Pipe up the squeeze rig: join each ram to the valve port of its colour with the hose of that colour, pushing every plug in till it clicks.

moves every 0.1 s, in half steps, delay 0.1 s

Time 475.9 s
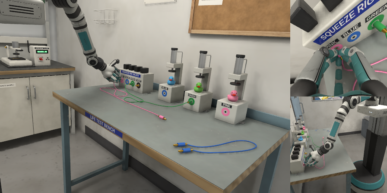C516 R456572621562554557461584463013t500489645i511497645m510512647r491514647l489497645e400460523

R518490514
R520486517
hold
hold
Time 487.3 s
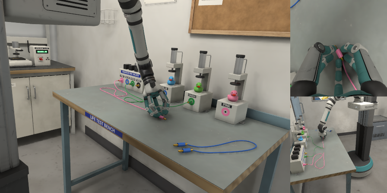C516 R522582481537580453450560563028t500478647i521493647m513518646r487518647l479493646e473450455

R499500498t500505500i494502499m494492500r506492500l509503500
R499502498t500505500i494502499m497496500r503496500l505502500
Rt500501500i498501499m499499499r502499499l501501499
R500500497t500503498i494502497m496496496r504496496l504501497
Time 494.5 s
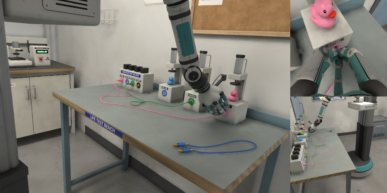C516 R590572478571564530471565430011t500489645i508498644m509512647r491512647l491498645e506444429

R509494508525486477500r504495497
R511494512522488479500t500503499i495501498m494492496r506492495l504500498
R513494510519488481500t500504498m493491495r507491495l505501497
R514492512517488482500i495501497m493491495
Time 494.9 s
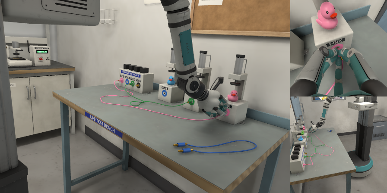C516 R590572478575550543485576437013t500489646i508499645m510513647r490512647l491498645e508450426

R518488517513492488500i495500497
R520488520r507492495
hold
R521486519
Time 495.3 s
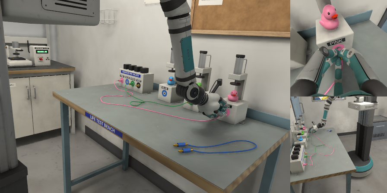C516 R590572478576544548490580441012t500489645i508499645m510513647r490512647l491498644e509452425

hold
hold
hold
R516488515
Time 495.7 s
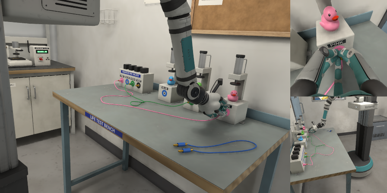C516 R591572479576544548491580441012t500489645i508499645m510512647r490512647l491498644e509452425

R518486517
R518484517
R519484519
hold
hold
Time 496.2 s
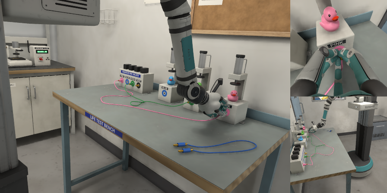C516 R591572479576545548490580441012t500489645i507499645m509513647r489512647l491498644e509451425

R510492510
R502496503i496500498
R500498500t500499499i500498499m496495496r505495496l500499499
R498496497t500493500i508496501m500502498r500502498l493496501
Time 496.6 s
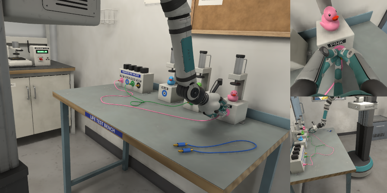C516 R591572479576543549492581441013t500488645i508498645m510512647r490511647l490497644e509452425

Rt500489501i513495501m503507499r497507499l488495502
R499494498i512496502m503507500r497508500l489496502
R498496497t500494501m503506501r497507501
Rm502503501r497506501
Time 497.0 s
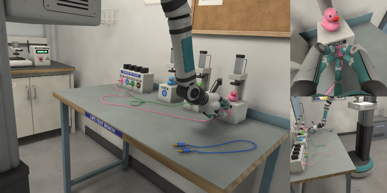C516 R591571479576542549493581442028t500478646i520494646m513518646r487517646l480493646e509452425

Rm501501500
Rr499503501
R498500497
hold
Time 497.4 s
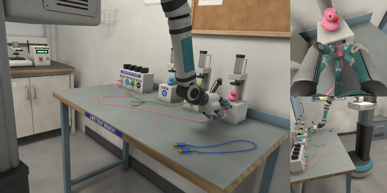C516 R590572478576542549493581442032t500477646i521493646m514519646r485521647l479493646e509452425

hold
Rr501500500
hold
Rr501499500
R495496494
R489494488r501499500
R484486485497500502500
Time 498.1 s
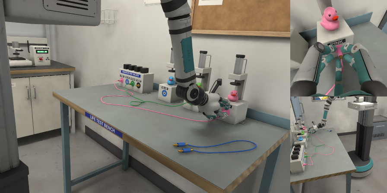C516 R589571477576542549493581442031t500477646i521493646m514519646r486519647l479493646e509451425

R479476478490500510500r501499500
R477466475478496511500
R479464475466486508500
R480468473455476506500
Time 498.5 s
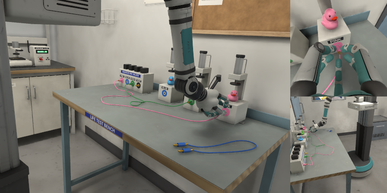C516 R585567473573552546490574433031t500477646i521493646m514519646r487519647l479493646e509437424

R479470465446470505500
R478472457442466506500
R477476452443462507500
R476482448446458510500
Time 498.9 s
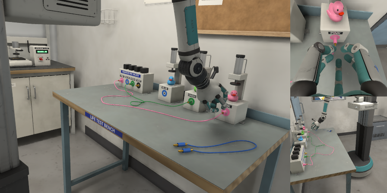C516 R581562465561571537506542409030t500477646i521493646m514519646r487519647l479493646e508422420

R475486446448456514500
R476490443452454513500
R474494442457452509500
R476496441462458516500
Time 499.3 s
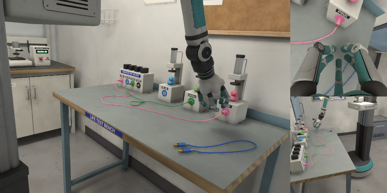C516 R574560452542588523539506408030t500477646i521493646m514519646r487519647l478493646e508414415

R476498441466470528500
R479500441469472533500
R476504441472460533500
R476504441474448532500
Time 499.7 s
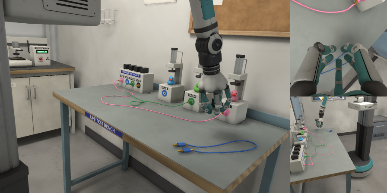C516 R569560441521597511558497419030t500477646i521493646m514519646r487519647l478493646e509412410

R474506442477442532500
R474510442482442533500
R473514443486442535500
R474516445491444539500
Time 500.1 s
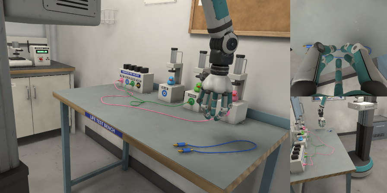C516 R563562428495600499586504450030t500477646i521493646m514519646r487519647l478493646e513417406

R474516447497444540500
R472520449503444540500
R470522453507446542500
R472524459508450541500
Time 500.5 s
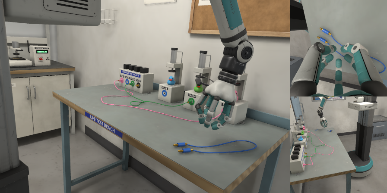C516 R556566417468594491594531489030t500477646i521493646m514519646r487519647l478493646e518428402

R475524469510456537500
R477522479511466529500
R483516488508476521500
R488508494505484514500
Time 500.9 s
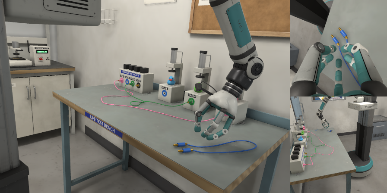C516 R551571411449585486583553518030t500477646i521493647m514519646r487519647l478493646e520441401

hold
hold
hold
hold
hold
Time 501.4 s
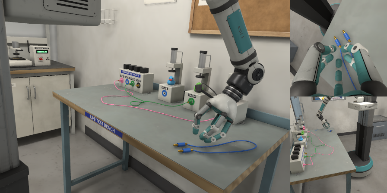C516 R550572410446583484580556523030t500477646i521493647m514519646r487519647l478493646e521443401

R498500501
hold
R498498501
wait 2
R497498500
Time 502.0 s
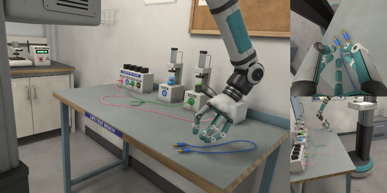C516 R550572411446583484580556523030t500477646i521493646m514519646r487519647l478493646e520443401

R492504499
R481514494
R468524491
R460530487
R462528489
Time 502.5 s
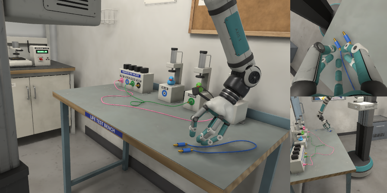C516 R545577409446583484580556523030t500477646i521493647m514519646r487519647l478493646e520443401

R471524491
R482518496
R490512497
R494506499t500503500i497501500m498498500r502496499l503501500
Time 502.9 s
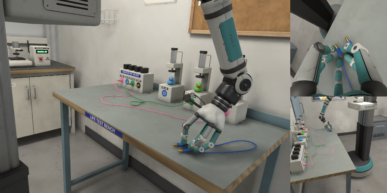C516 R541581408446583484580556523030t500477646i521493647m514519646r487519647l478493646e521445401

R497504500t500507500i493502500m496495500r504494499l506502500
Rt500510500i490503500m494492500r505494500l509503500
R499502498t500505500i495501500m494492500r503496500l504502500
Rt500505500i495501500m500499500r501500500l505502500
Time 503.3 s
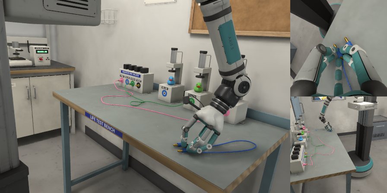C516 R541582408446583484580556523017t500485647i515495647m510514647r490513647l485495647e521446401

R499500498t500501499i497501498m498498498r502498498l502501499
R497500500t500503497i494502496m496496496r505495496l505502496
Rt500502498l504501497
R497496500t500503499i495501498m495496498r505495498l504501498
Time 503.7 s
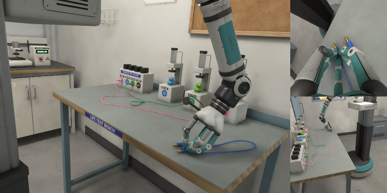C516 R541583408446583484580556523011t500488645i510497645m510511646r491511645l489497645e521446401

R499490498m496496498
R499482498
R497476500
R497470500i496501498r504497497
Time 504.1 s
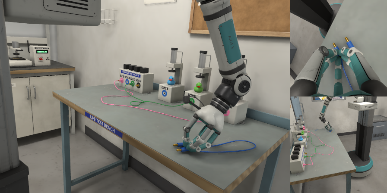C516 R541581408446583484580556523010t500488645i510497645m510510646r491509646l489496645e520443401

R500464500
R499470498t500502499
R499482498m495498498
hold
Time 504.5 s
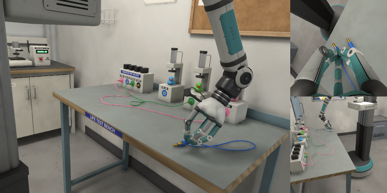C516 R541574408446583484580556523009t500489645i509498645m510509646r491509646l489496645e520438401

hold
hold
R496488505500490497500
R494478512501478494500
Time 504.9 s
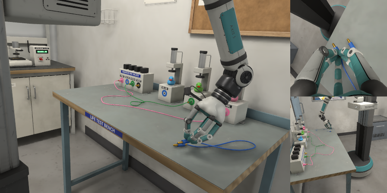C516 R541574408447583484580556524009t500489645i509498645m509509646r491509646l489496645e520437402

R491470524501466494500
R487470537501456494500
R484474549500448493500
R482478556500444493500
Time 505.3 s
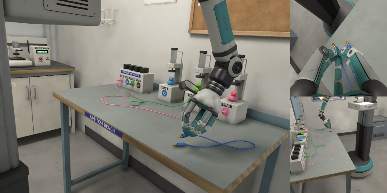C516 R539569414457585471572552545009t500489645i509498645m509509646r491509646l489496645e514429411

R482480560501442494500
R481482561501442494500
R479486563501442494500
R479488563500442497500
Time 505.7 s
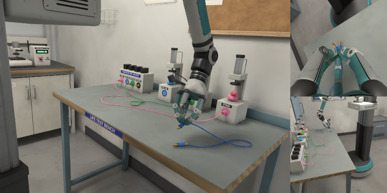C516 R536565427477587457549549572009t500489645i509498645m509509646r491509646l489496645e505424425

R480488564500442497500
R480490564502442496500
R482492566503442498500
R483492568502442499500
